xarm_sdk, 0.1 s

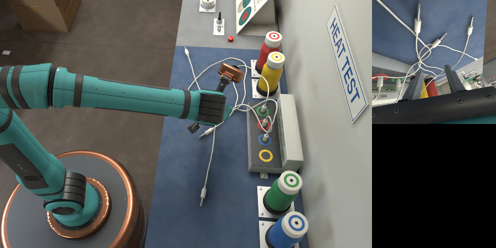R 581 272 120, 8 64 -77, -93 32 17, 46. Camera 581 -337 906, -9 55 -83, 99 15 -1
arm.set_servo_cartesian([581.1, 271.6, 120.3, 167.5, 38.1, -117.0])
arm.set_gripper_position(357)

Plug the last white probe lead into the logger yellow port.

arm.set_servo_cartesian([539.1, 299.8, 108.6, 167.0, 19.1, -110.8])
arm.set_gripper_position(372)
